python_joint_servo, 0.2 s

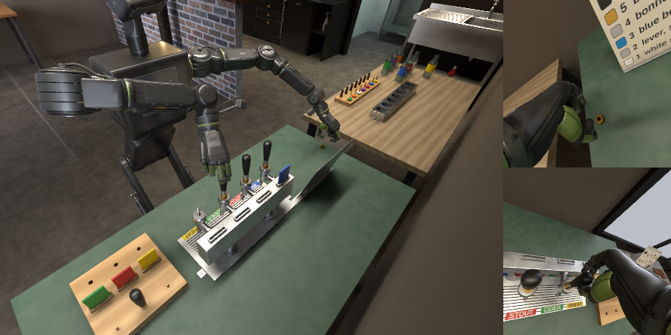R joints 119 17 -111 105 -101 85 -67, 489 -48 1068, 0 1 -100, 89 -46 0, 21, tips 16 30 124, 24 67 125, 6 66 125, -10 40 62, -21 39 55. L joints 75 76 -101 65 99 -28 -1, 493 610 851, 0 -1 -100, -98 -21 0, 19, tips 17 -23 106, 17 -70 108, 6 -43 74, -10 -40 66, -22 -39 60. Torso joints 439. Base. Camera 903 -373 1590, -49 54 -69, 72 70 3
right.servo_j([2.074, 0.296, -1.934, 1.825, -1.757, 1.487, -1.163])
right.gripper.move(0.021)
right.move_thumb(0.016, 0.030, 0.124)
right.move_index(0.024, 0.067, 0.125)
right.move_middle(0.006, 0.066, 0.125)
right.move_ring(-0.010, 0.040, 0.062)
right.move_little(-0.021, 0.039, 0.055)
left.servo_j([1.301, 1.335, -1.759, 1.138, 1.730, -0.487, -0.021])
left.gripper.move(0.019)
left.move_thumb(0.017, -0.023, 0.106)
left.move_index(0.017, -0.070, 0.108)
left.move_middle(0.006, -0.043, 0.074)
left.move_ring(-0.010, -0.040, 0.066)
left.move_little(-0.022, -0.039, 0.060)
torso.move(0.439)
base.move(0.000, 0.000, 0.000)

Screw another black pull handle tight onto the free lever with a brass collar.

right.servo_j([2.044, 0.153, -1.939, 1.620, -1.582, 1.715, -0.832])
right.gripper.move(0.007)
right.move_thumb(0.016, 0.035, 0.123)
right.move_index(0.024, 0.065, 0.124)
right.move_middle(0.006, 0.064, 0.124)
right.move_ring(-0.010, 0.041, 0.061)
right.move_little(-0.020, 0.039, 0.055)
left.servo_j([1.305, 1.335, -1.760, 1.142, 1.722, -0.488, -0.013])
left.move_thumb(0.017, -0.024, 0.106)
left.move_little(-0.021, -0.039, 0.059)
base.move(0.000, 0.000, -0.001)
